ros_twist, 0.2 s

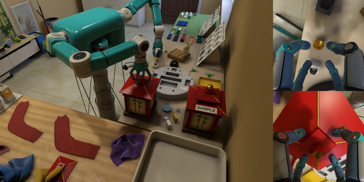R 466 -69 246, 1 0 -100, -32 95 -1, 68, tips 0 -41 123, 40 0 123, 0 40 123, -40 0 123. L 224 471 74, 0 0 -100, 17 99 0, 45, tips 0 29 123, 29 0 123, 0 -29 123, -29 0 123. Base. Camera 967 -697 872, -49 57 -66, 78 63 -2

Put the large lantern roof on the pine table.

right_twist: {linear: {x: 0.001, y: -0.004, z: -0.031}, angular: {x: 0.00, y: 0.00, z: 0.00}}
right_gripper: {position: 0.068}
right_thumb: {thumb_x: 0.000, thumb_y: 0.000, thumb_z: 0.000}
right_index: {index_x: 0.000, index_y: 0.000, index_z: 0.000}
right_middle: {middle_x: 0.000, middle_y: 0.000, middle_z: 0.000}
right_ring: {ring_x: 0.000, ring_y: 0.000, ring_z: 0.000}
left_twist: {linear: {x: 0.000, y: 0.000, z: 0.000}, angular: {x: 0.00, y: 0.00, z: 0.00}}
left_gripper: {position: 0.045}
left_thumb: {thumb_x: 0.000, thumb_y: 0.000, thumb_z: 0.000}
left_index: {index_x: 0.000, index_y: 0.000, index_z: 0.000}
left_middle: {middle_x: 0.000, middle_y: 0.000, middle_z: 0.000}
left_ring: {ring_x: 0.000, ring_y: 0.000, ring_z: 0.000}
cmd_vel: {linear: {x: 0.000, y: 0.000}, angular: {z: 0.00}}
